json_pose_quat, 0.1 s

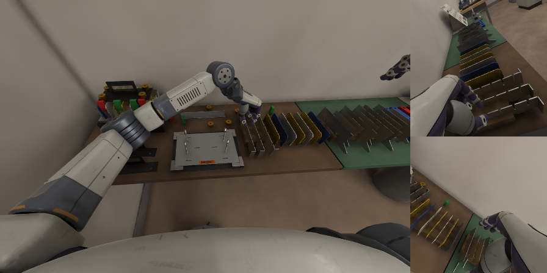R 378 -499 299, 0 0 -100, 100 0 0, 96, tips 15 -12 123, 21 106 124, 4 106 125, -13 107 122, -28 104 102. L 492 -201 89, -19 -10 -98, -15 99 -7, 4, tips 15 -33 124, 16 -61 125, 6 -44 74, -10 -40 66, -21 -39 60. Base. Head -4 52. Camera 125 -5 476, 62 -4 -78, -7 -100 0
{"right": {"position": [0.378, -0.499, 0.299], "rotation": [0.000, 0.707, 0.707, -0.001], "gripper": 0.096, "thumb": [0.015, -0.012, 0.123], "index": [0.021, 0.106, 0.124], "middle": [0.004, 0.106, 0.125], "ring": [-0.013, 0.107, 0.122], "little": [-0.028, 0.104, 0.102]}, "left": {"position": [0.492, -0.201, 0.089], "rotation": [0.099, 0.072, -0.991, 0.045], "gripper": 0.004, "thumb": [0.015, -0.033, 0.124], "index": [0.016, -0.061, 0.125], "middle": [0.006, -0.044, 0.074], "ring": [-0.010, -0.040, 0.066], "little": [-0.021, -0.039, 0.060]}, "base": [0.000, 0.000, 0.000], "head": [-0.065, 0.899]}

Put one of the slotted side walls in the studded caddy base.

{"left": {"position": [0.491, -0.202, 0.084], "rotation": [0.101, 0.061, -0.992, 0.047], "gripper": 0.005, "ring": [-0.010, -0.040, 0.065]}}
